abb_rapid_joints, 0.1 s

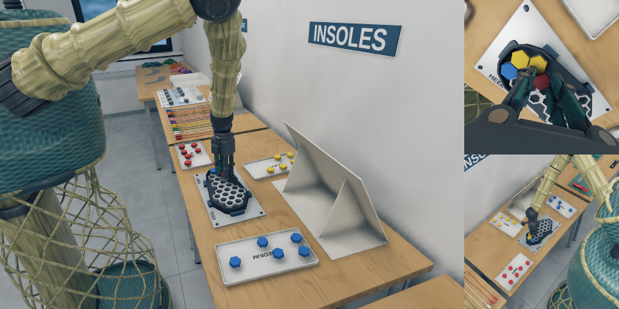R joints 116 26 31 120 92 39 -129, 594 -143 72, -1 0 -100, 48 -88 -1, 29. Torso joints 807. Base. Camera 329 -1034 641, 28 84 -47, 94 -34 -4
MoveAbsJ [116.3,26.2,30.8,119.9,92.0,39.0,-128.9], vmax, fine, tool0;
g_MoveTo 28.7;
Set_torso [807.3];
Set_base [0.0,0.0,0.0];

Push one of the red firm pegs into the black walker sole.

MoveAbsJ [116.0,26.1,30.8,119.7,91.7,38.8,-128.8], vmax, fine, tool0;
g_MoveTo 17.9;
Set_base [0.1,0.0,0.0];
